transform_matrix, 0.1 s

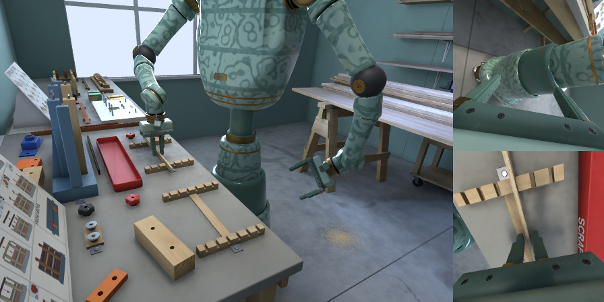R 310 -155 830, -1 0 -100, 94 -35 -1, 18. L -7 277 738, 30 -72 -62, -45 -68 58, 110. Base. Camera 898 647 1258, -72 -58 -39, -64 77 4
right matrix: 0.347 0.938 -0.006 0.310 0.938 -0.347 0.001 -0.155 -0.001 -0.006 -1.000 0.830; gripper: 0.018
left matrix: 0.841 -0.452 0.297 -0.007 -0.111 -0.681 -0.724 0.277 0.529 0.576 -0.622 0.738; gripper: 0.110
base: 0.000 0.000 0.000

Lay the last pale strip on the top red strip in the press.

right matrix: 0.348 0.938 -0.005 0.311 0.938 -0.348 0.001 -0.155 -0.001 -0.005 -1.000 0.829; gripper: 0.000
left matrix: 0.841 -0.452 0.297 -0.007 -0.110 -0.680 -0.725 0.276 0.529 0.577 -0.622 0.739
